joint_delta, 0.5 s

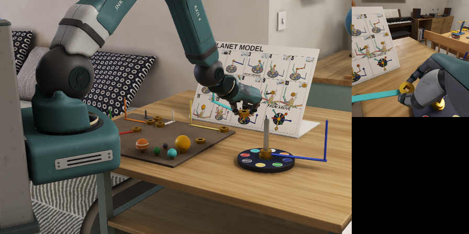R joints -17 37 120 -29 54, 613 209 951, 25 59 -77, 92 -39 0, 14, tips 15 26 124, 15 67 126, 6 45 63. Torso joints 677. Base. Camera -169 -1032 1372, 40 87 -29, 91 -42 -3

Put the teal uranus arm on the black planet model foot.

R587428530545501486t502517495i503483495m500500501 B500500500
